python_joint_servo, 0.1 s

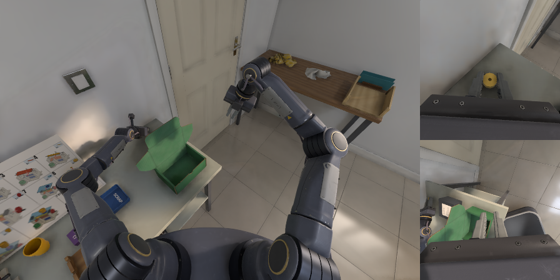R joints 22 70 97 72 95 -100 71, 582 -89 1095, 18 24 -95, -35 -89 -29, 13. L joints 48 85 66 51 90 -23 -2, 763 409 821, 79 -7 -62, -9 -100 0, 25. Torso joints 549. Base. Camera 52 1 1558, 64 0 -77, 0 -100 0
right.servo_j([0.381, 1.229, 1.686, 1.258, 1.660, -1.746, 1.242])
right.gripper.move(0.013)
left.servo_j([0.844, 1.489, 1.152, 0.889, 1.572, -0.404, -0.036])
left.gripper.move(0.025)
torso.move(0.549)
base.move(0.000, 0.000, 0.000)

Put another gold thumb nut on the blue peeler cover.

right.servo_j([0.379, 1.146, 1.655, 1.239, 1.715, -1.741, 1.195])
left.servo_j([0.853, 1.412, 1.146, 0.962, 1.556, -0.437, 0.044])
left.gripper.move(0.000)
torso.move(0.547)
